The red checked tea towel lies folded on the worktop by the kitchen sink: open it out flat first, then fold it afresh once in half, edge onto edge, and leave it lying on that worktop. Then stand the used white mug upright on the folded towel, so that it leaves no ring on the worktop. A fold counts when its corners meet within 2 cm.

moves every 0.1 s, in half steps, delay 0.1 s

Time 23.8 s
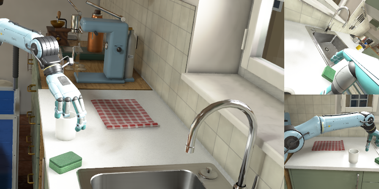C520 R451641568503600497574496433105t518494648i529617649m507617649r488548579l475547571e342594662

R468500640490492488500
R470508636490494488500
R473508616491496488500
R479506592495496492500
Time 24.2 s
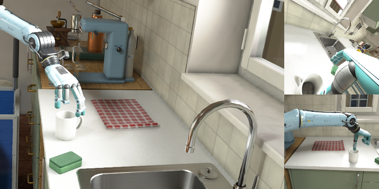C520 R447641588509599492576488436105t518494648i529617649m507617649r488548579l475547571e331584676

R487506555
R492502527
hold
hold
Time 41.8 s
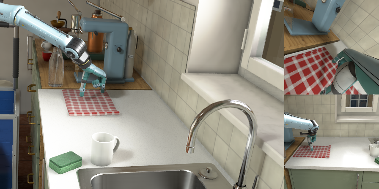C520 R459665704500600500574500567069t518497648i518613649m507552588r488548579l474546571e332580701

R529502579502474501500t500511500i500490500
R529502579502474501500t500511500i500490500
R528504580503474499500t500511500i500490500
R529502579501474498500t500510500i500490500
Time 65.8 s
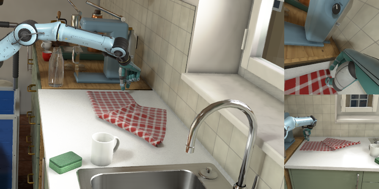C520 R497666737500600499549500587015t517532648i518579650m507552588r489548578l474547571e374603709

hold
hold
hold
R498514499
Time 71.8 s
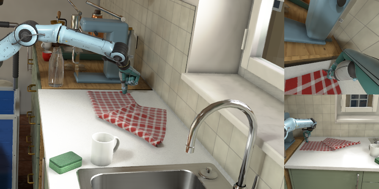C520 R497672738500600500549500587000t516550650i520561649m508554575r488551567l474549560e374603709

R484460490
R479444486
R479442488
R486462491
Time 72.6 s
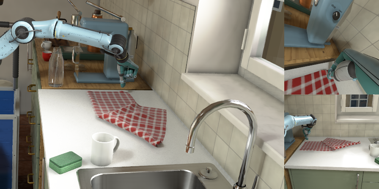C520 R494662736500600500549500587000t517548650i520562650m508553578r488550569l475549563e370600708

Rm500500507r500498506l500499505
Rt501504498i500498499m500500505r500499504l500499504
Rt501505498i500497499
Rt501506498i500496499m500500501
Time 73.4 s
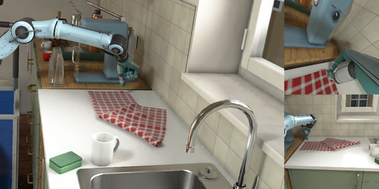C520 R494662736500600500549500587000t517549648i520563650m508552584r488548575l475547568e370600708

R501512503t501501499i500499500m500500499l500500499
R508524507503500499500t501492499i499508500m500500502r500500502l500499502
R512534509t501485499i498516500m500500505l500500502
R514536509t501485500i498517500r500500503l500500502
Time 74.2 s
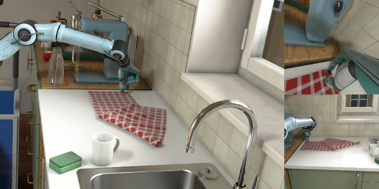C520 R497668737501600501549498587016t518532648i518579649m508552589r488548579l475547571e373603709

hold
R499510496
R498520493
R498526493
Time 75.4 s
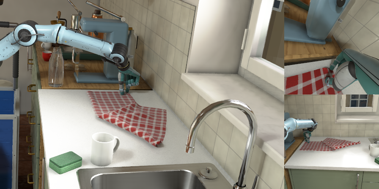C520 R497672737501600501549498587016t518532648i518579650m508552588r488548579l475547571e374603708

Rt500504500i500495500
Rt500504500
Rt500504500i500496500
Rt500504500i501495500
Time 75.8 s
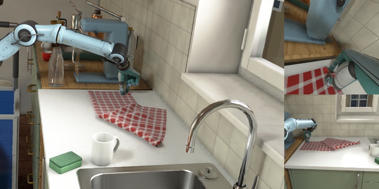C520 R497672736501600501549498587010t518536648i518574649m508552588r488548579l475547571e374603708

Rt500505500i501495500
Rt500505500i500495500
Rt500505500i500495500
Rt500506500i500494500
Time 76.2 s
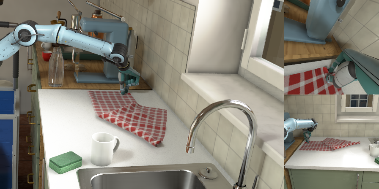C520 R497672737501600501549498587002t518540648i519568650m508552588r488548579l475547571e374603708

Rt500506500i501494500
Rt500506499i501493499
Rt500506500i501493499
Rt500505500i501494499
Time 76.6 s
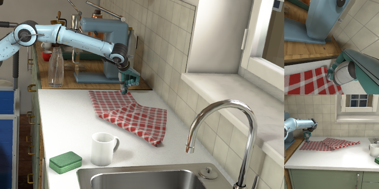C520 R497672737501600502549498587000t518546648i520562650m508552588r488548579l475547571e374603708

Rt501506500
Rt500507499i500501500
Rt501507497i501496499m500500499r500500499l500500499
Rt501511496i501491497m500500496r500500497l500500497
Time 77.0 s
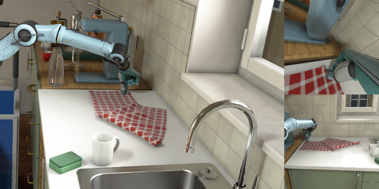C520 R497672736501600501549498587000t517549649i520563650m508552588r488548579l475547571e374603708

Rt502513495i502487495r500500496
Rm500500496r500500496l501500497
Ri502488496m500500496r500500497l501501497
Rm500500496r500500497l501501497
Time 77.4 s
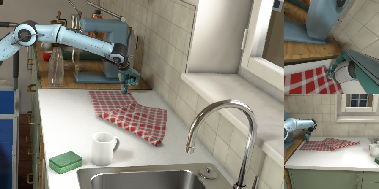C520 R497672737501600502549498587000t517550648i520562649m508552584r489548574l475547567e374603708

Rm500500496r500500497l500501497
Rt502513496i502488496m500500496r500501497l500500497
Ri502488496m500500496r500501497l500500497
Rt502514496m500500497r499501497l500501497
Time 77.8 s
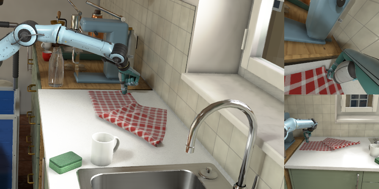C520 R497672737501600502549498587000t517549649i520561649m508552577r489549570l475548563e374603708

Rm500501498
Rm500501498r499501498l500501499
Ri502487495m500501499r500502499l500501499
Rr500502499
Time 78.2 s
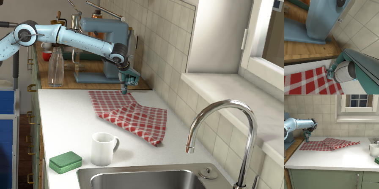C520 R497672737501600502549498587000t517549649i520561649m508553575r488549567l474549561e374603708

hold
R496500499
R491484497
R486464493
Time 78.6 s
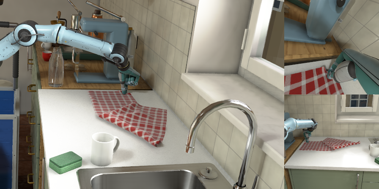C520 R497672736501600502549498587000t516549649i520561649m508553575r488551567l474550560e373603708

R484450490
R484450490
R488468493
R492482497
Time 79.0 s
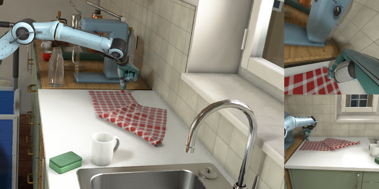C520 R495664735501600502549498587000t516549649i520561649m508553575r488551567l474550560e371601708

hold
Rt502507497i501494498m500500502r500500502l501499502
Rm500499504r500499504l501499504
Rt502504499i501497499m500499505r500499504l501498504
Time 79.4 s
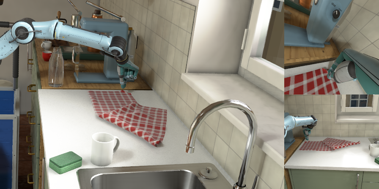C520 R494663735501600502549498587000t516549648i520562650m508553576r488551568l474549561e371601708

Rt502505499i501496499m500499505r500499504l501499504
Rr500499502
Rt501504499i500496499m500500502r500499502
Rt501503499i500497499m500500502r500499502l500500502
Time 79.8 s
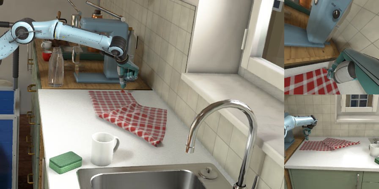C520 R494663735501600502549498587000t517549649i520563650m508552582r488549573l475548566e371601708

Rm500500503l500499502
Rt501502499i501499500m500500503r500500502l500499502
Rt501502499i500501500m500500503r500500503l500499502
Ri501500500m500500503
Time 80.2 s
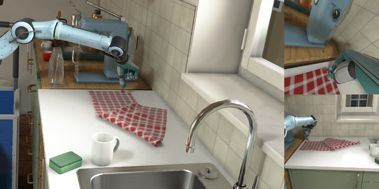C520 R494663735501600502549498587000t517548649i520562650m508552586r488548576l474547569e371601708

Rt501503499i500499500m500500501
hold
Rt501505498i500498499
Rt501506498i500496498m500500498r500500498l501501499
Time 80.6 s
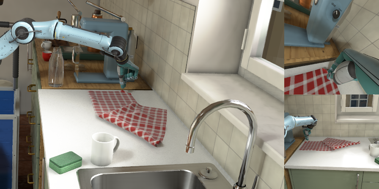C520 R494663735501600502549498587000t517548648i520562650m508552587r488548577l474546569e371601708

R506498489498500495500t501503499i500498499
R522492474491502488500t501494500i499506501m500500501r499500500l501500500
R544486456487504478500t501486500i499514501m500500503r500500502l500500502
R561480443481506470500t500485500i498516500
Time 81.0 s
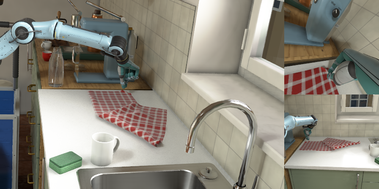C520 R498662732506600498549499587000t518543648i519568650m508552587r488548577l475547569e371601707

R571478434477506464500t500490500i499510499r500500502
R575480429476506461500
R575488427475506463500l500499500
R575496427477506464500
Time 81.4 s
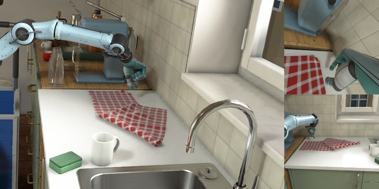C520 R511659720525596485552499585015t518533648i518578649m508552588r488548579l474547571e372602706

R575506429476506466500
R572516430478504467500
R572524430479504469500t500501500
R572530430481502470500
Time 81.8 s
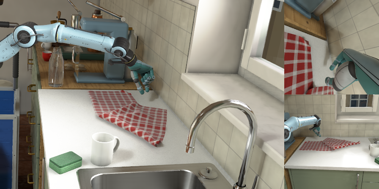C520 R522660710539589475554500584015t518533648i518578649m508552588r488548579l474546571e375604704

R572534430481502470500
R572536430481502470500
R566532437480504472500
R556528446484504475500
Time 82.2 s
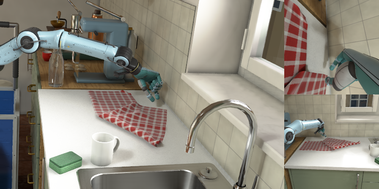C520 R535664698552578466555500583014t518534648i518578649m508552588r488548579l474546571e379609701

R537522462489502483500
R518510479493500489500
R505506491
hold
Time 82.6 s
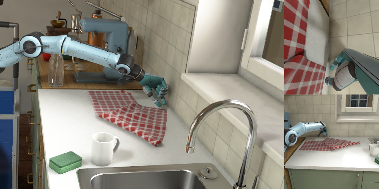C520 R542667692558571460556500583014t518534648i518578649m508552588r488548579l474546571e383614700

hold
R498504499
R501516496
R507530492
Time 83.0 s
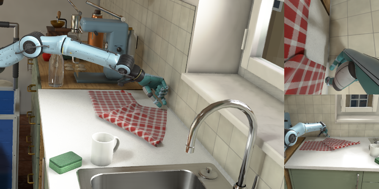C520 R542667692558571460556500583014t518534648i518578649m508552588r488548579l474546571e383614699

R507538492
R505534493
R499520497
hold
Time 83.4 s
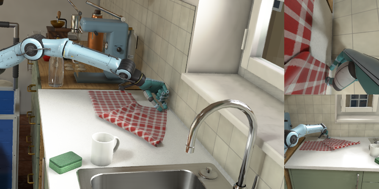C520 R544672691558571460556500583014t518534648i518578649m508552588r488548579l474546571e385616699

hold
hold
R496504499503500497500
R496504499506500496500i499500500
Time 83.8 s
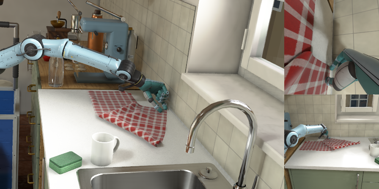C520 R544673691558571460556500583014t518534648i518578649m508552588r488548579l474546571e385617699

hold
Ri500499500
hold
Rt502500501
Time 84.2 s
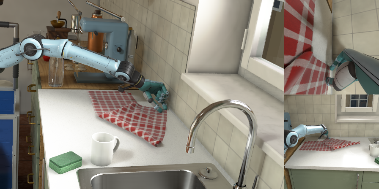C520 R543673691560571462556497583014t517534648i518578649m508552588r488548579l474546571e384616698

hold
hold
Rt501503500i500497500
Rt501506500i500495500
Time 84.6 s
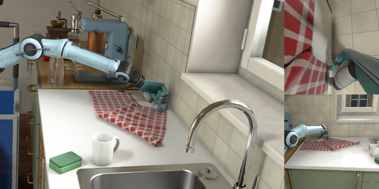C520 R543673691560571462556497583013t517534648i518577649m508552588r488548579l474546571e384616699

Rt501507500i500495500
Rt502507500i501495500
Rt502507499i501495500
Rt502507499i501494500
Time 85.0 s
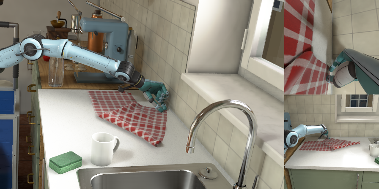C520 R543673691560570462556497583002t517542648i519571650m508552588r488548579l474546571e384616698

Rt501505500i501494500
Rt501504500i501493499
Rt500504500i501492499
Rt500505500i501493499
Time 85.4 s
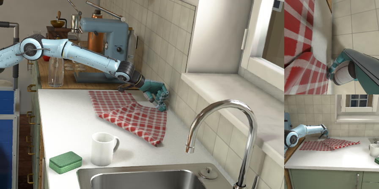C520 R544673691560570462556497583000t518548648i519565650m508552588r488548579l474546571e384616698

Rt500504500i501494499
Rt500505500i501493499
Ri500497499
Rt501507498i501492498m500500499r500500499
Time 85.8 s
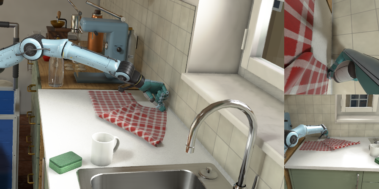C520 R543673691560570462556497583000t517550649i519563650m508552588r488548579l474546571e384616698

Rt501513496i502488496m500500496r500500496l501501497
Rt502515495i503486495
Rm500500496r500500496l501501497
Ri502486495m500500496r500500497l501501497
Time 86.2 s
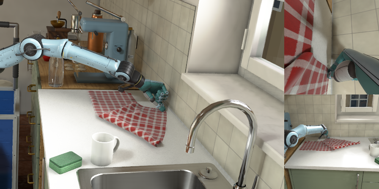C520 R544673691560570462556497583000t517550649i520562650m508552584r488548575l475547568e384616698

Rm500500496r500500497l501501497
Rm500500496r500501497l500501497
Rm500500496r500501497l500500497
Rm500500497r500501497l500501497
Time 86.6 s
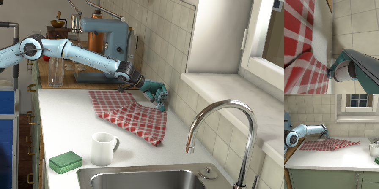C520 R543673691560570462556497583000t517550649i520562650m508552578r488549571l475548563e384616698

Rm500501497r500501497
Rr500501497l500501498
Rm500501498r499501498l500501499
Rr499502499
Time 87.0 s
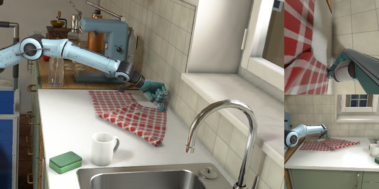C520 R543673691560571462556497583000t517550649i520562650m508553575r488550567l474550561e384616698

hold
Rr500501499
hold
hold
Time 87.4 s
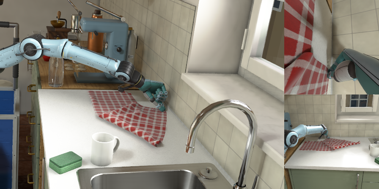C520 R543673691560571462556497583000t517550649i520562650m508554575r488551567l474550561e384616698

hold
hold
hold
hold
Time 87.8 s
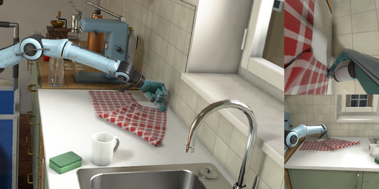C520 R543673691560571462556497583000t517550649i520562650m508554575r488551567l474550561e384616698

hold
hold
hold
hold
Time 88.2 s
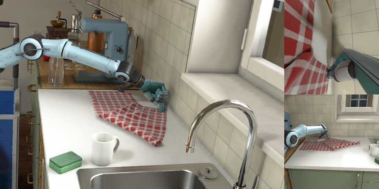C520 R543673691560571462556497583000t517550649i520562650m508554575r488551567l474550561e384616698

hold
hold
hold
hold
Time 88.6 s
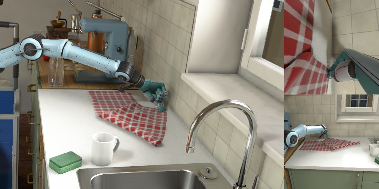C520 R543673691560571462556497583000t517550649i520562650m508554575r488551567l474550561e384616698

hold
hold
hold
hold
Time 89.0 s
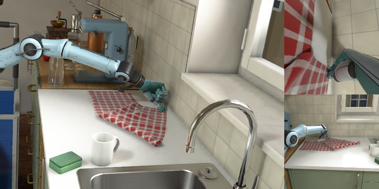C520 R543673691560571462556497583000t517550649i520562650m508554575r488551567l474550561e384616698

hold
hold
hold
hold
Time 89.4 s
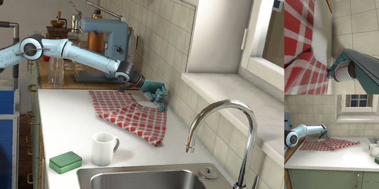C520 R543673691560571462556497583000t517550649i520562650m508554575r488551567l474550561e384616698

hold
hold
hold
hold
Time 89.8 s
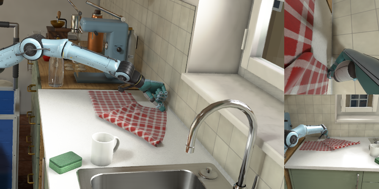C520 R543673691560571462556497583000t517550649i520562650m508554575r488551567l474550561e384616698

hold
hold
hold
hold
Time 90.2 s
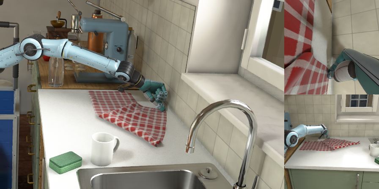C520 R543673691560571462556497583000t517550649i520562650m508554575r488551567l474550561e384616698

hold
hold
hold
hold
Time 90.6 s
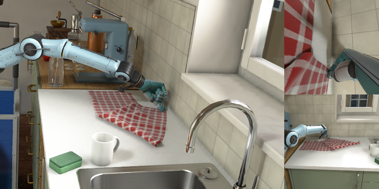C520 R543673691560571462556497583000t517550649i520562650m508554575r488551567l474550561e384616698

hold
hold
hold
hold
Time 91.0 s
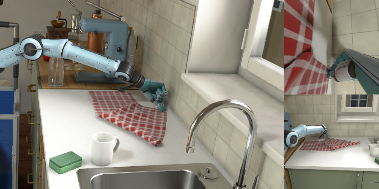C520 R543673691560571462556497583000t517550649i520562650m508554575r488551567l474550561e384616698

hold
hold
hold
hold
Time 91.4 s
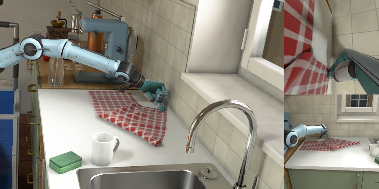C520 R543673691560571462556497583000t517550649i520562650m508554575r488551567l474550561e384616698

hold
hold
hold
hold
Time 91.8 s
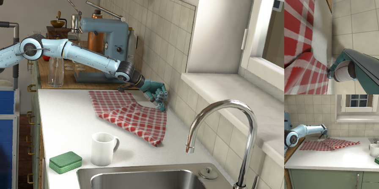C520 R543673691560571462556497583000t517550649i520562650m508554575r488551567l474550561e384616698

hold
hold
R487482495
R477460494502502501500t501506497i501493497m500499503r500499502l501499502
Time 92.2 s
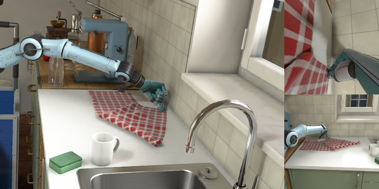C520 R543673691560571462556497583000t517550649i520562650m508554575r488551567l474550561e384616698

R474450490508510503500t501492499i499507500m500499507r500499505l501499503
R477454494515518505500t501483499i498517500m500497510r500496508l501497508
R483472494520528509500t500483500m500499506r500498509l500498505
R487482495526534511500t500489500i499511500m500500503r500499506
